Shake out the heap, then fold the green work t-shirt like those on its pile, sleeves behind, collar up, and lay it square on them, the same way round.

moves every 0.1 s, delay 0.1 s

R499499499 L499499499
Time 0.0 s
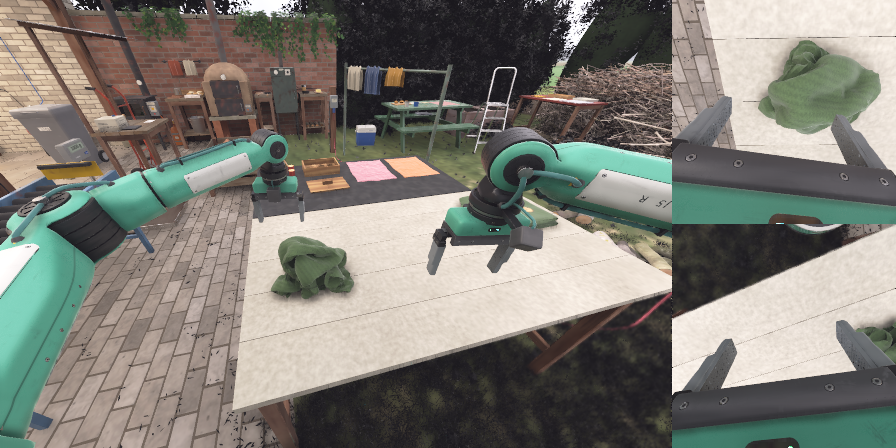C536 R558585324500600499400500497110e641544287 L455599387500600500600500504110e392557320 E498536

B500497501
B502490503
B504479506
B505469509
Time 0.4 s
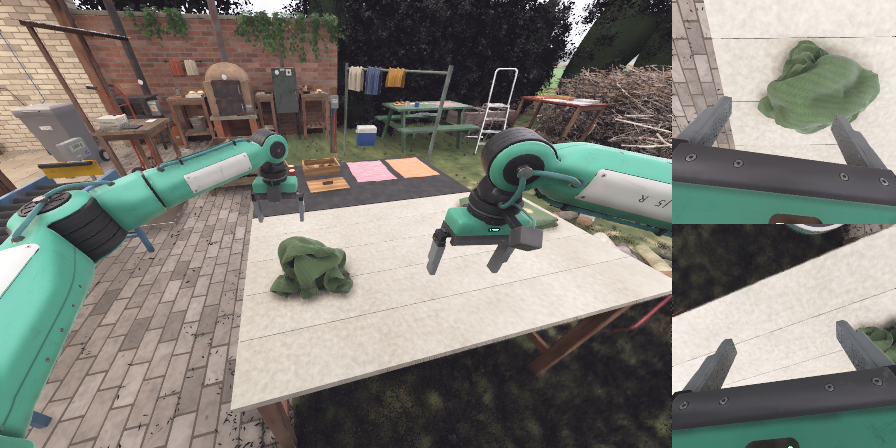C536 R558585324500600499400500497110e641544287 L455599387500600500600500504110e392557321 E498536

B507460512
B509452514
B510445516
B510441518
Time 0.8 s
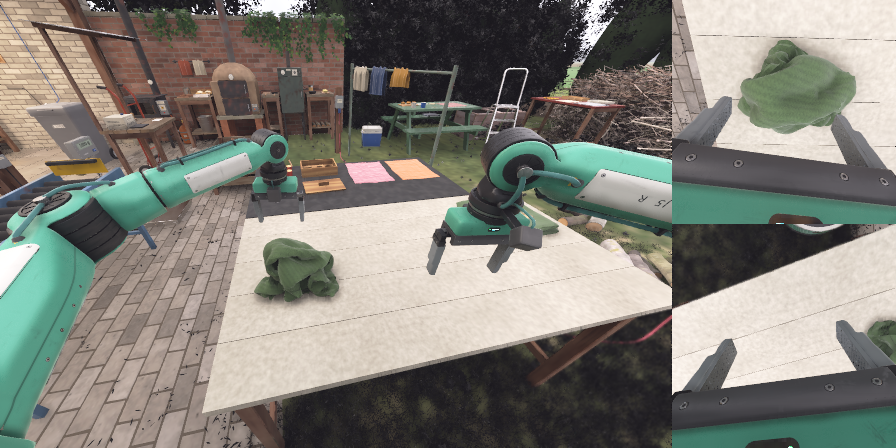C536 R558585324500600499400500497110e639544286 L455599387500600500600500504110e390557321 E498536

B511437519
B512435519
B512434519
B511436519
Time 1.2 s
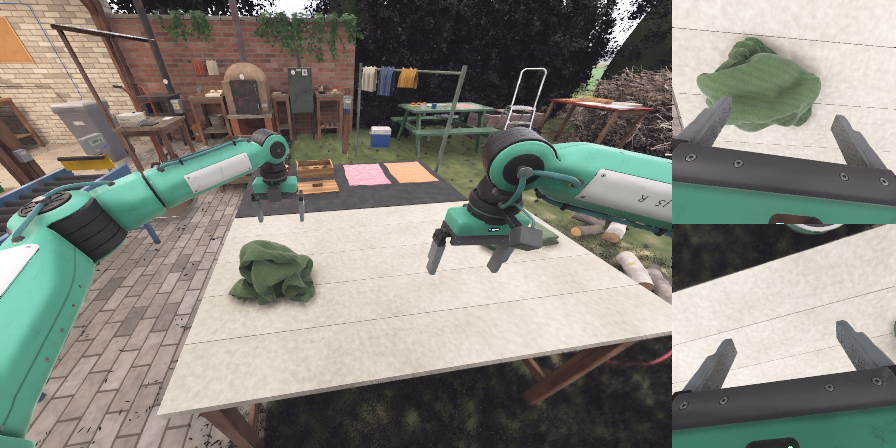C536 R557585324500600499400500497110e638544286 L455599387500600500600500504110e389557320 E498536

B511439518
B510444517
B509451515
B507458513
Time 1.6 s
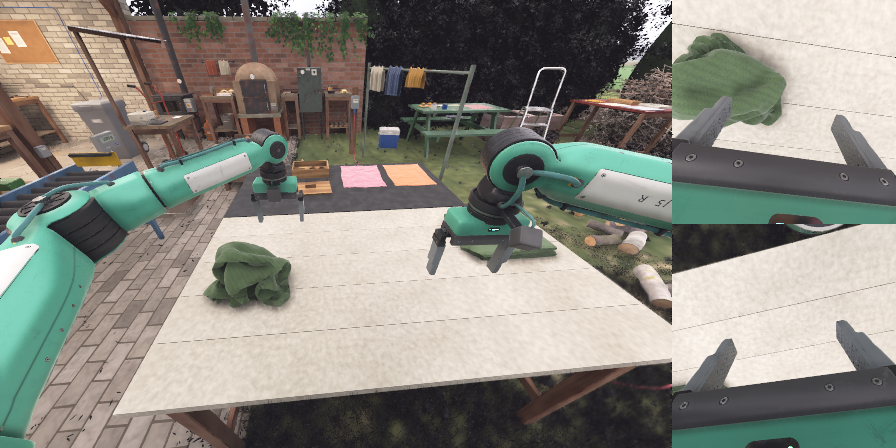C536 R557585324500600499400500497110e638544286 L455599387500600500600500504110e389557320 E498536

B506467510
B504476507
B502486504
hold
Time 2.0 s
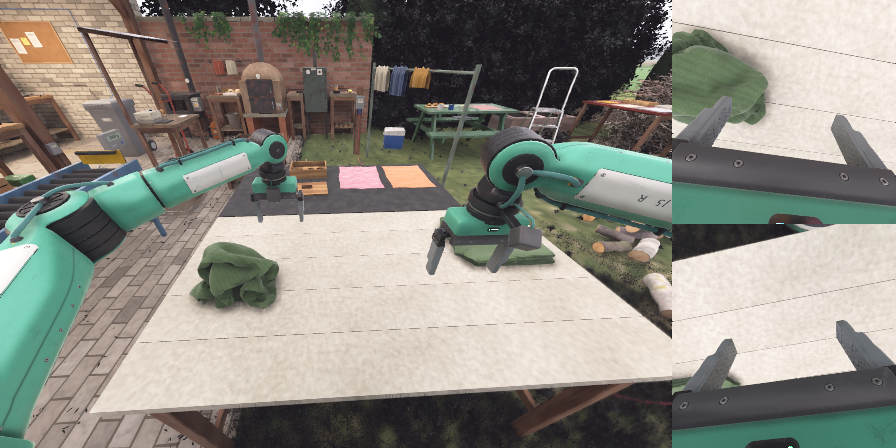C536 R557585324500600499400500497110e639544287 L454599387500600500600500504110e390557320 E498536

hold
hold
hold
hold
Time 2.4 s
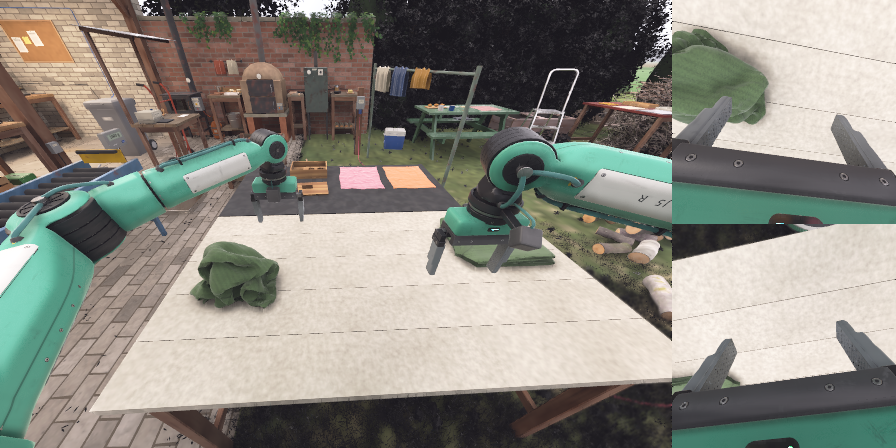C536 R557585324500600499400500497110e641544288 L455599387500600500600500504110e392557320 E498536

hold
hold
hold
L496500498500503500500
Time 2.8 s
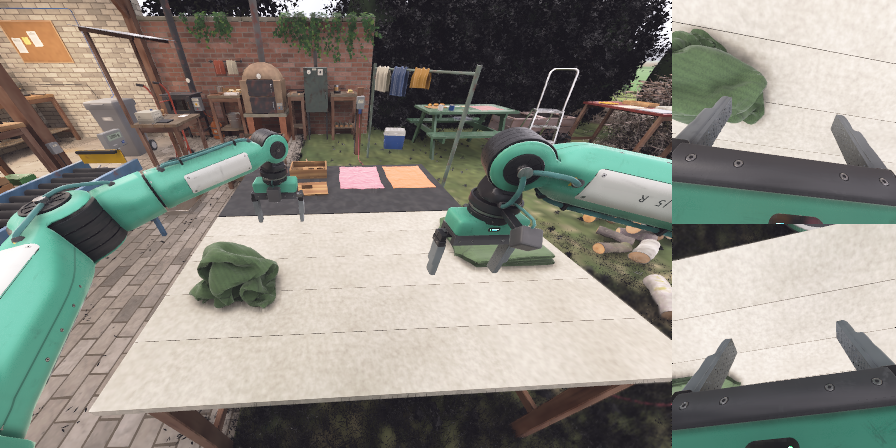C536 R557585324500600499400500497110e641544287 L455599387500600500600500504110e392557320 E498536

L493501496500508500497
L489502494500512500500
L485502494500515500500
L484502494500516500500
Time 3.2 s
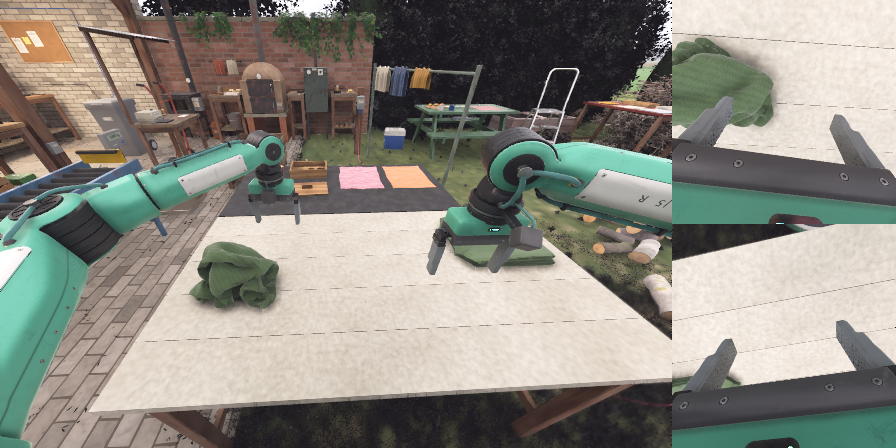C536 R557585324500600499400500497110e641544288 L452600386500600500600500490107e389557319 E498536

L485503493500516500497
L485503493500516500500
L485502493500516500500
L484502494500516500500
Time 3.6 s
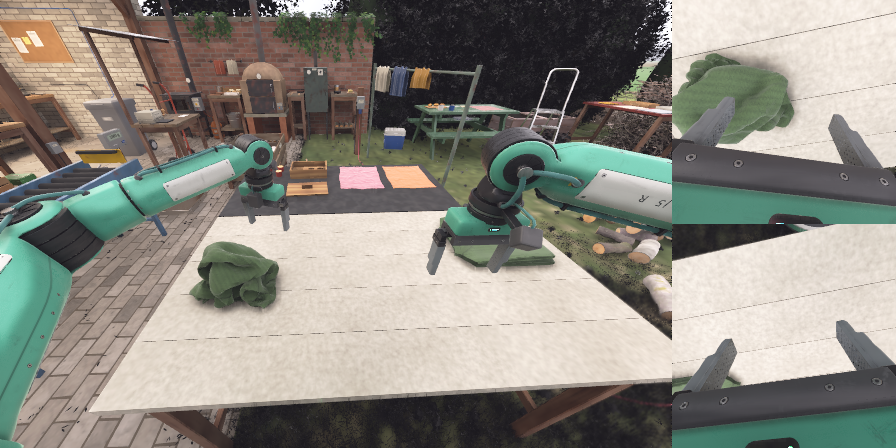C536 R557585324500600499400500497110e641544288 L445602383500600500594500466104e383559316 E498536

L485502494500516500496
L485502493500516500500e489501493
L485502493500516500500e489499492
L485503493500516500500
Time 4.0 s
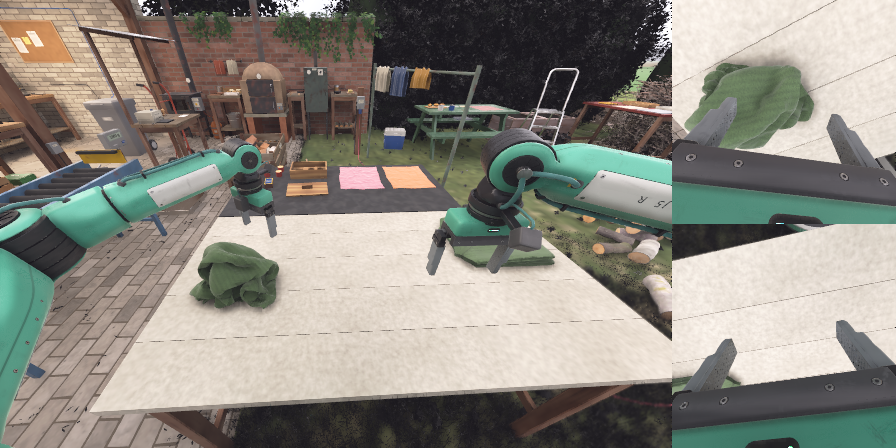C536 R557585324500600499400500497110e641544288 L439603381500600500583500444100e378560313 E498536

L485503494500516500497
L485501494500516500500
L485503493500516500500
L485502493500516500500
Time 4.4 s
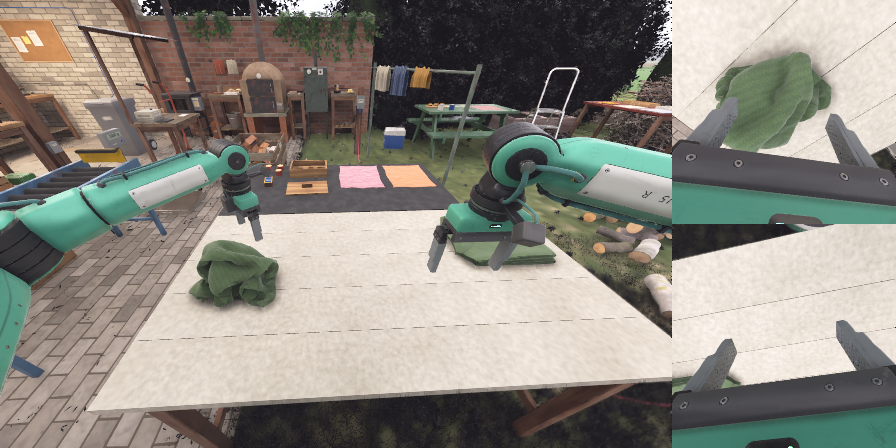C536 R557583324500600499400500497110e641543288 L432603378500600500566500425097e373559309 E498536

L485502493500516500496
L485503493500516500500
L485503494500516500500
L486503494500516500500e491500492
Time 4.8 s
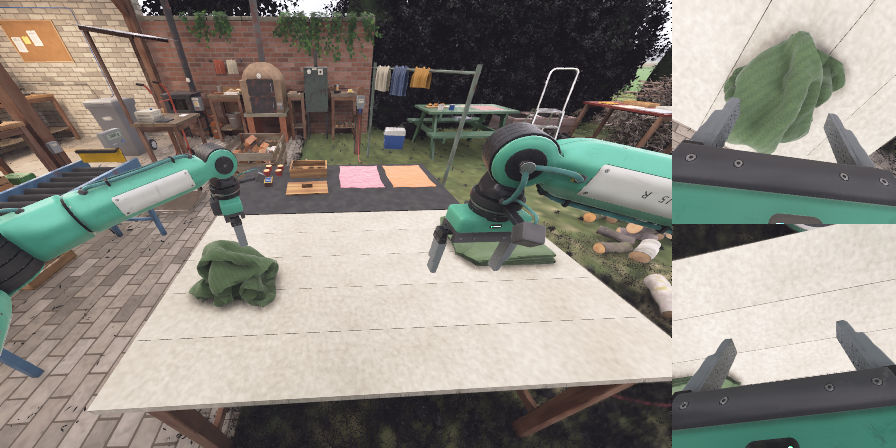C536 R557584324500600499400500497110e641543288 L426605376500600500545500411093e368561305 E498536

L486504493500516500497
L487508493500516500500
L489514495500515500500
L492524497500509500500
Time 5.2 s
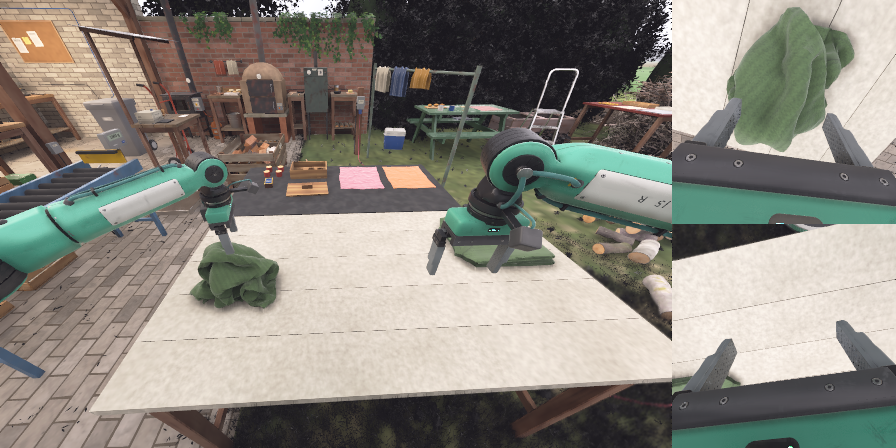C536 R558585324500600499400500497110e641544288 L420609374500600500522500402090e363563301 E498536

L496534497
L498536498
L499534499
L500527499e502510501
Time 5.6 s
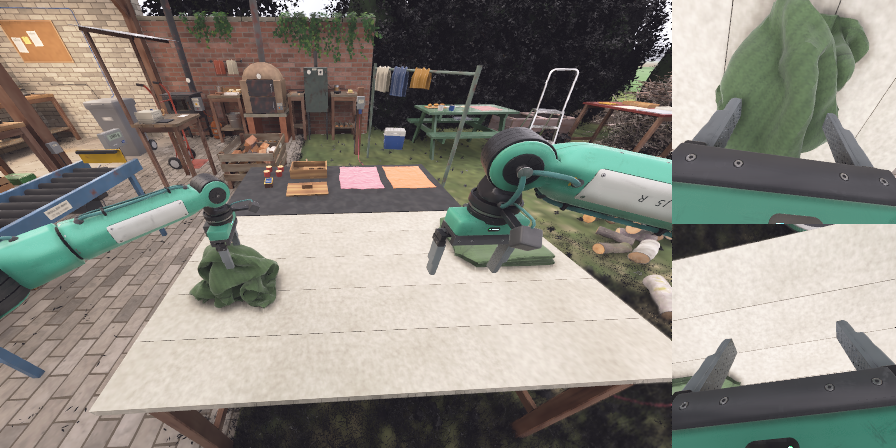C536 R558585324500600499400500497110e641544288 L418624373500600500517500401090e362569299 E498536

L500518499e503505503
L500508499
hold
hold
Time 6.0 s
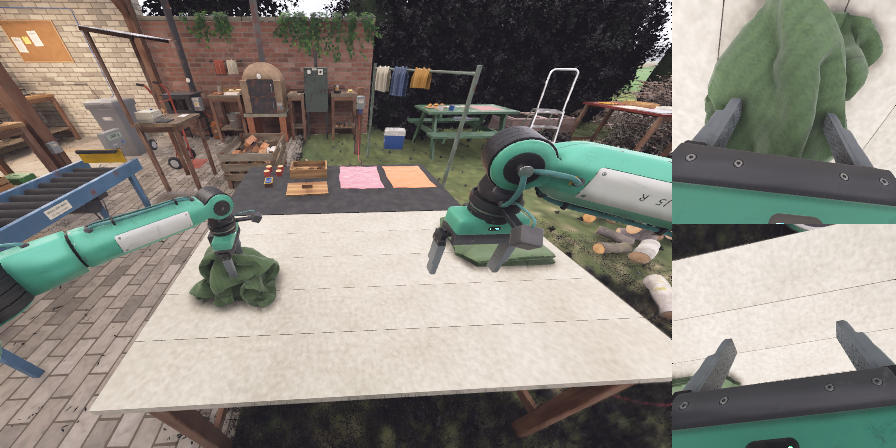C536 R558585324500600499400500497110e641544288 L418630373500600500517500401090e362571299 E498536

L499499499500500500490
L500499499500500500490
L500499499500500500490
L500499499500500500490
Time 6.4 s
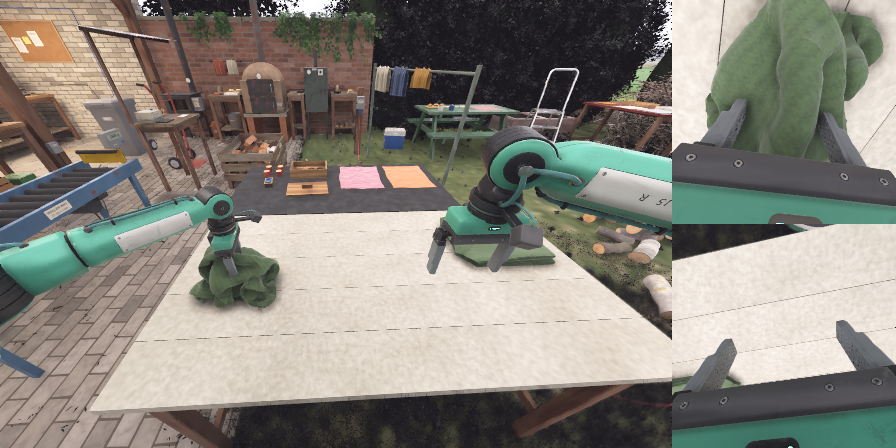C536 R558585324500600499400500497110e641544288 L418630373500600500517500401080e362571299 E498536

L500499499500500500490
L500499499500500500490
L500500499500500500490
L500500499500500500490
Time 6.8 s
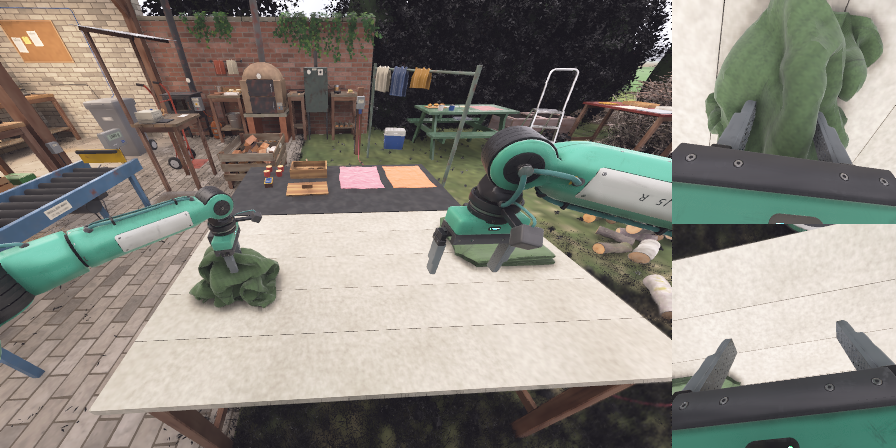C536 R558585324500600499400500497110e641544288 L418630373500600500517500401052e362571299 E498536

L500499499500500500490
L500499499500500500490
L500499499500500500490
L500499499500500500490
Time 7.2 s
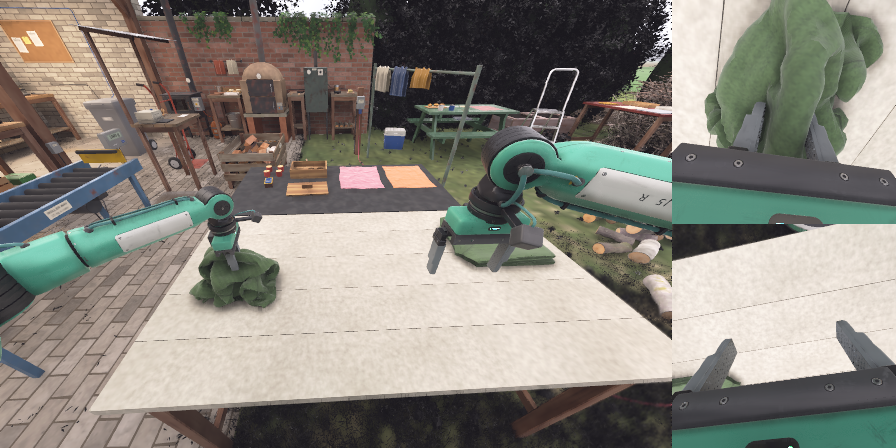C536 R558585324500600499400500497110e641544288 L418630373500600500517500401033e362572299 E498536

L500499499500500500490
L500499499500500500490
L500499499500500500490
L500499499500500500490
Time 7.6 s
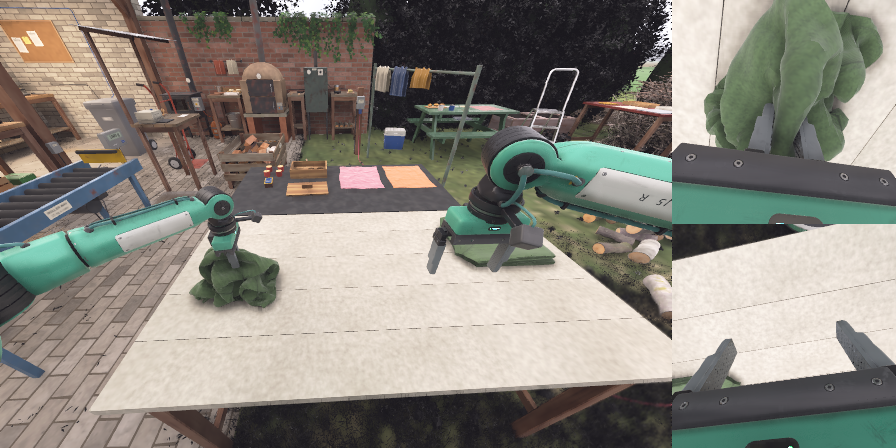C536 R558585324500600499400500497110e641544288 L418630373500600500517500401014e362572299 E498536

L500499499500500500493
L500499499500500500494
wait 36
L499499498
hold
